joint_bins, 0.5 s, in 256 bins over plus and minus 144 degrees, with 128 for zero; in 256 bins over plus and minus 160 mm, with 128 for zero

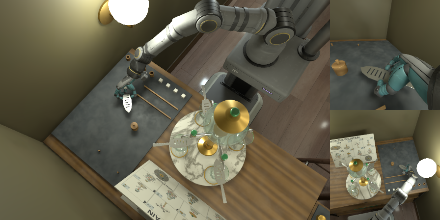R joints 54 72 5 66 82 30 -68, 534 -367 47, 41 42 -81, 72 -69 0, 21, tips 14 15 91, 14 60 92, 5 37 57. Torso joints 587. Base. Camera 760 26 1044, -27 -21 -94, -60 80 0

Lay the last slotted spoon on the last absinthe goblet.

128 128 128 128 128 128 128 57 128 128 128 128 128 128 128 128 128 128 97 115 128
